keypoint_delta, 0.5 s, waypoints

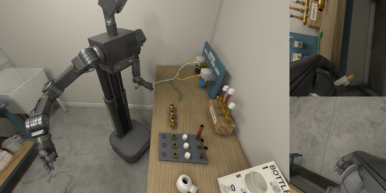R -446 606 239, 65 32 -69, -48 88 -4, 33, tips 13 16 104, 20 62 105, 6 62 105, -8 34 56, -18 33 50. L 20 887 1112, 33 83 46, -85 4 53, 12, tips 13 -26 104, 20 -50 105, 7 -50 105, -8 -34 48, -18 -35 44. Base. Camera 1723, -3 66 75, 100 5 0

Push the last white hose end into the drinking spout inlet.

R500500500502496500497504500t500499500i500501500m500500500r499500500l500500500 L593393501454529445440530472t505467483i497517493m497516491r499499499l500500499 B500500500
